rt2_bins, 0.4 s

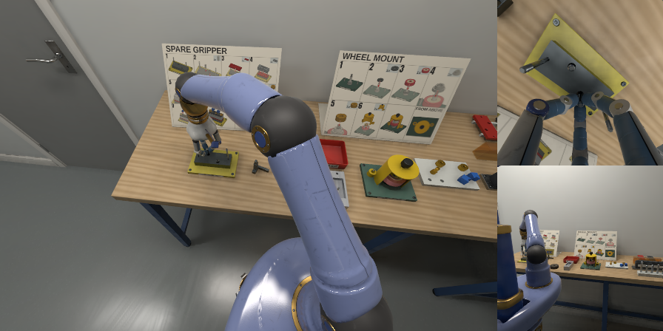R 397 463 66, 0 0 -100, -39 92 0, 6, tips 0 -11 146, 10 5 146, -8 5 147. Base. Head 19 57. Camera 7 174 663, 52 18 -83, 33 -94 0

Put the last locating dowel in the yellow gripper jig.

0 128 128 124 129 129 128 255 128 128 128 128 128 128 128 128 128 128 128 128 128 128
